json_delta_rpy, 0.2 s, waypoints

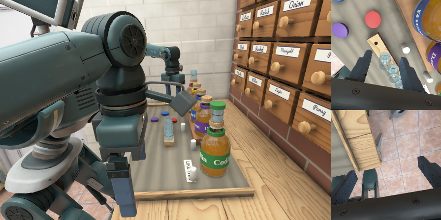R 310 -318 234, 0 0 -100, 0 -100 0, 110. L 398 266 170, 1 0 -100, 74 -68 0, 49. Base. Camera 371 -546 443, -2 93 -38, 100 0 -5

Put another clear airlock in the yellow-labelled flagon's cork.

{"right": {"position": {"x": -0.2, "y": -0.2, "z": -0.1}}, "left": {"position": {"x": -28.8, "y": -48.6, "z": -37.3}, "rotation": {"roll": -0.3, "pitch": 0.4, "yaw": 2.5}}, "base": {"forward": -0.5, "left": -0.1, "turn_left": 0.0}}
